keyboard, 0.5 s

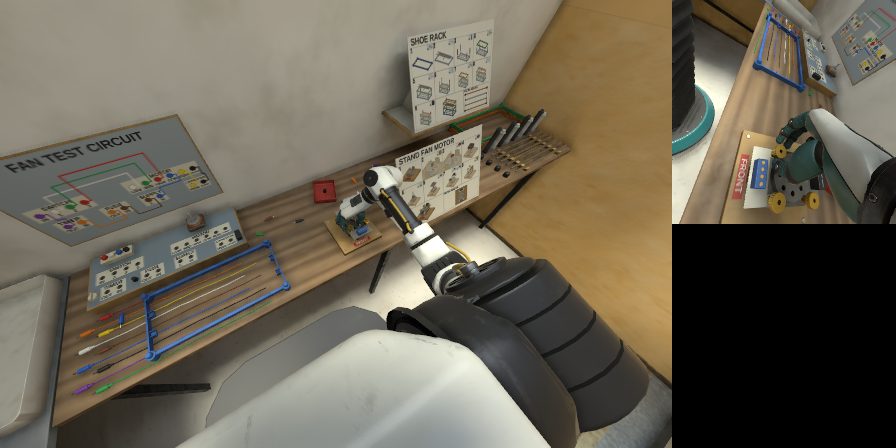R 52 658 452, 1 100 0, -98 0 -18, 23, tips 14 28 124, 24 66 125, 6 65 125, -10 40 66, -21 40 59. Base. Head -29 55. Camera 1553, 0 82 57, 100 0 0

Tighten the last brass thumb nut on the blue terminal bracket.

> f1 s1 e38 x23 thumb 2 20 -7 index -2 -11 -4 middle 0 -9 -5 ring 0 0 -3 little 0 0 -2
